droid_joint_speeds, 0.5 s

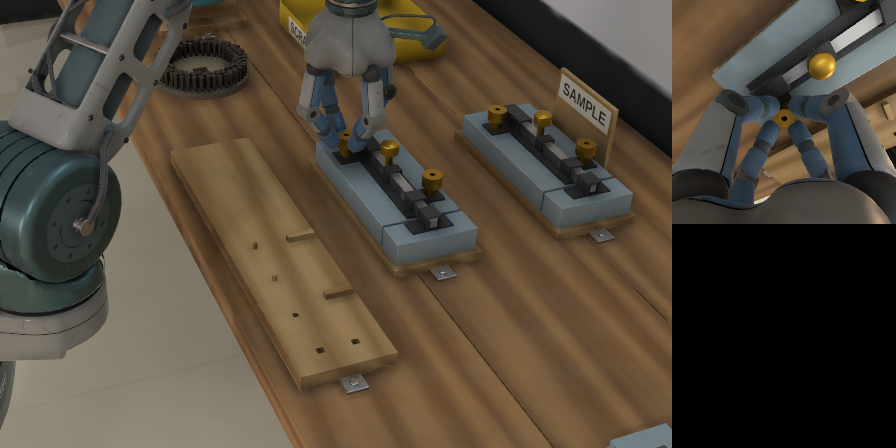R joints 4 -50 38 72 1 69 -159, 559 321 61, 1 0 -100, -92 -40 -1, 21, tips 0 -20 159, 20 0 158, 0 20 158, -20 0 158. Torso joints 508. Base. Camera 335 -836 730, 15 81 -57, 99 -16 3

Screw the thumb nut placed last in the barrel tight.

[-0.12, 0.17, -0.07, 0.11, -0.03, -0.04, 1.98, 0.98, 0.000, 0.013, -0.009, -0.020, 0.000, -0.013, 0.000, -0.020, -0.013, 0.020, 0.000, -0.013, 0.000, 0.000, 0.000, 0.000]
